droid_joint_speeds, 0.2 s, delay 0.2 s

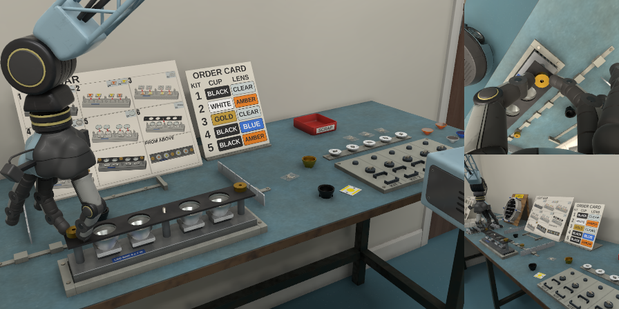R joints -58 52 7 76 -6 52 22, 434 721 907, -1 1 -100, 71 70 0, 22, tips 0 -23 176, 30 111 167, 0 22 178, -30 110 168. Torso joints 522. Base. Camera -289 663 1308, 88 -28 -39, -32 -95 -4

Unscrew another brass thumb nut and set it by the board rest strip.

[-0.02, 0.00, -0.04, 0.00, 0.04, 0.00, 0.12, 0.83, 0.000, -0.011, 0.000, 0.000, 0.000, 0.000, 0.000, 0.008, -0.001, 0.000, 0.000, 0.000, 0.000, 0.000, 0.000, 0.00]
